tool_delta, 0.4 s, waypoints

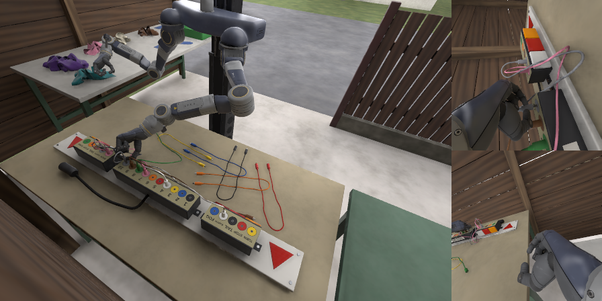R -640 561 1151, 57 57 -59, -71 0 -70, 11, tips 18 28 107, 18 66 108, 6 44 74, -9 40 66, -21 39 59. L -356 609 547, -18 62 -77, 98 8 -16, 0, tips 15 -35 106, 18 -57 109, 7 -45 62, -10 -43 55, -23 -42 50. Base. Camera 1482, 4 70 72, 100 -6 0

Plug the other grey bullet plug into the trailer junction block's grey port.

R500500500500499500501t500499500i500500500m499500500r500500500l500500500 L498501502497499504499t503488494i502512493m500500500r500500500l501500499 B500500500
